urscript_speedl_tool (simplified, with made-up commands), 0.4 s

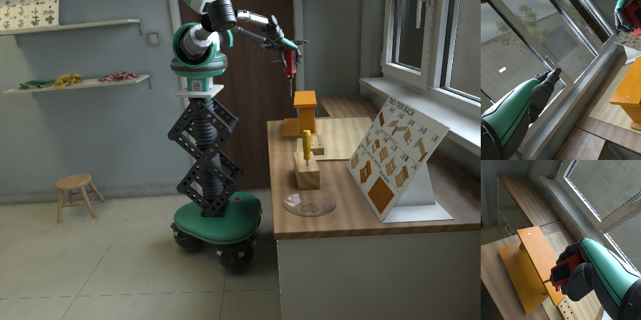R 209 207 1754, -2 100 5, 92 0 40, 32, tips -7 23 120, 20 66 125, 5 74 125, -13 81 121, -27 69 110. L 302 211 2136, 48 77 -41, -52 63 58, 29, tips 55 -104 74, 27 -144 97, 4 -153 102, -18 -145 97, -40 -123 85. Base. Camera 1291, -3 36 93, 100 9 0

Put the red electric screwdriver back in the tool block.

right: speedl(in_tool([-0.189, -0.139, 0.016, -0.02, 0.00, 0.30]), a=5)
right: rq_move(213)
right: set_thumb([-0.004, -0.001, 0.002])
right: set_index([0.000, 0.000, 0.000])
right: set_middle([0.000, 0.000, 0.000])
right: set_ring([0.000, 0.000, 0.000])
right: set_little([0.000, 0.000, 0.000])
left: speedl(in_tool([0.000, 0.000, 0.000, 0.00, 0.00, 0.00]), a=5)
left: rq_move(177)
left: set_thumb([0.000, 0.000, 0.000])
left: set_index([0.000, 0.000, 0.000])
left: set_middle([0.000, 0.000, 0.000])
left: set_ring([0.000, 0.000, 0.000])
left: set_little([0.000, 0.000, 0.000])
set_base([0.000, 0.000, 0.000])
